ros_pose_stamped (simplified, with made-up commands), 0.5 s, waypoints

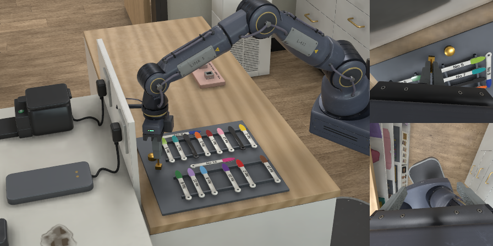R 251 -168 281, 0 0 -100, -31 -95 0, 110. L 313 710 59, 0 0 -100, 53 -85 0, 4. Base. Camera -666 1672 1000, 57 -63 -53, -75 -66 -2
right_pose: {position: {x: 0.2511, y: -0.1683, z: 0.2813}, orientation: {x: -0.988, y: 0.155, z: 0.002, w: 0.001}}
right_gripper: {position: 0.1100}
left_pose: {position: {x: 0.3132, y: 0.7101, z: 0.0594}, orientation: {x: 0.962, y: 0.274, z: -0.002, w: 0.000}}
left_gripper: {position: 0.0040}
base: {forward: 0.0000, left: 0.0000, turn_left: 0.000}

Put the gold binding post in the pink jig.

right_pose: {position: {x: 0.2512, y: -0.1683, z: 0.2813}, orientation: {x: -0.988, y: 0.155, z: 0.002, w: 0.001}}
left_pose: {position: {x: 0.3213, y: 0.6914, z: 0.0938}, orientation: {x: 0.964, y: 0.266, z: 0.000, w: -0.001}}
left_gripper: {position: 0.0000}
